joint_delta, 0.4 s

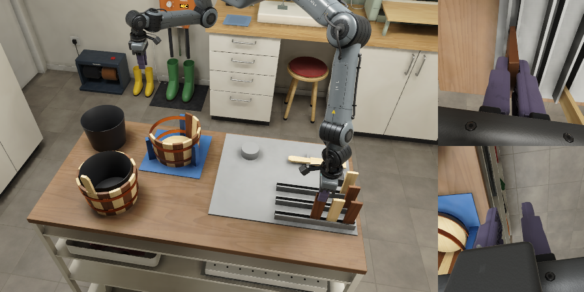R joints -18 -1 3 124 0 -106 43, 320 -260 280, 0 0 -100, -72 -70 0, 25. L joints 56 80 -123 66 -24 17 -144, 213 706 167, 0 0 -100, -79 -61 0, 10. Torso joints 756. Base. Camera 996 1061 1155, -47 -55 -69, -76 65 1

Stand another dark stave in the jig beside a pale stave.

L605624580690328380553497 B500500500
